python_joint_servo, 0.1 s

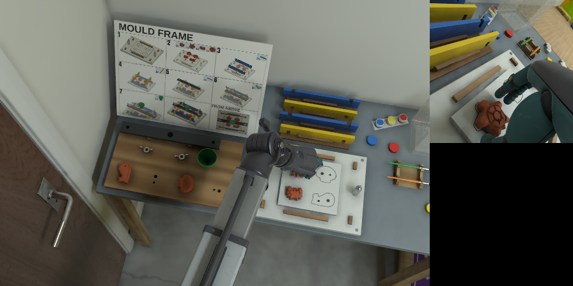R joints 11 79 140 -37 -64 75, 693 -220 34, 1 -1 -100, 28 -96 1, 52, tips 15 13 122, 24 80 123, 6 81 123, -8 29 71, -17 31 62. Torso joints 672. Base. Camera 165 -93 1318, 40 8 -92, 18 -98 -1
arm.servo_j([0.192, 1.372, 0.140, -0.644, -1.122, 1.312])
arm.gripper.move(0.052)
arm.move_thumb(0.015, 0.013, 0.122)
arm.move_index(0.024, 0.080, 0.123)
arm.move_middle(0.006, 0.081, 0.123)
arm.move_ring(-0.008, 0.029, 0.071)
arm.move_little(-0.017, 0.031, 0.062)
torso.move(0.672)
base.move(0.000, 0.000, 0.000)

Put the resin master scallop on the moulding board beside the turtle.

arm.servo_j([0.156, 1.412, 0.127, -0.644, -1.188, 1.337])
arm.gripper.move(0.064)
arm.move_thumb(0.015, 0.008, 0.122)
arm.move_index(0.024, 0.086, 0.123)
arm.move_middle(0.006, 0.087, 0.123)
arm.move_ring(-0.008, 0.030, 0.074)
arm.move_little(-0.017, 0.031, 0.068)
